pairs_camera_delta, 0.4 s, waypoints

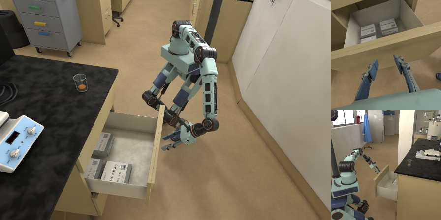R 3 182 1087, -76 40 51, 10 -71 69, 56. Camera 1128, 10 -70 -71

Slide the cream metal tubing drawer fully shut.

position x=-51 y=+2 z=+4 rotation rx=-0.5 ry=-0.1 rz=+0.2
